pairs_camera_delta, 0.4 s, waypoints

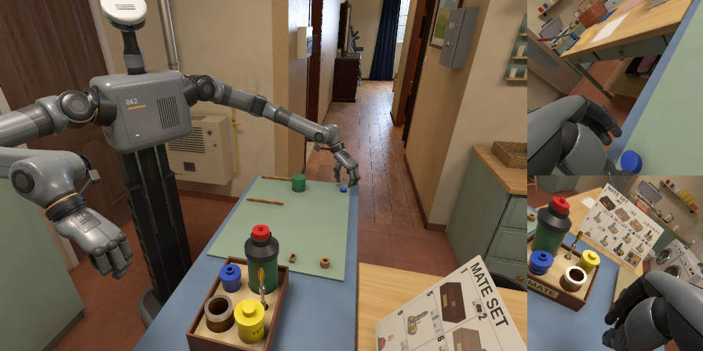R -298 185 579, 4 89 45, 89 18 -42, 5, tips 16 36 124, 24 58 125, 6 58 125, -13 40 66. L 351 27 1238, 4 89 46, -68 -31 66, 44, tips 17 -17 123, 26 -77 124, 6 -77 124, -13 -41 67. Base. Camera 663, -4 -89 -46

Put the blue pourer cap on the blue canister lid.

R: position x=+0 y=-1 z=+0 rotation rx=+0.1 ry=-0.6 rz=+0.2 grip=+1 thumb thumb_x=+0 thumb_y=+0 thumb_z=+0 index index_x=+0 index_y=+0 index_z=+0 middle middle_x=+0 middle_y=+0 middle_z=+0 ring ring_x=+0 ring_y=+0 ring_z=+0 | L: position x=+1 y=+8 z=+5 rotation rx=+0.2 ry=+0.3 rz=-0.1 grip=+1 thumb thumb_x=+0 thumb_y=+0 thumb_z=+0 index index_x=+0 index_y=+0 index_z=+0 middle middle_x=+0 middle_y=+0 middle_z=+0 ring ring_x=+0 ring_y=+0 ring_z=+0 | base forward=+0 left=+0 turn_left=+0.0
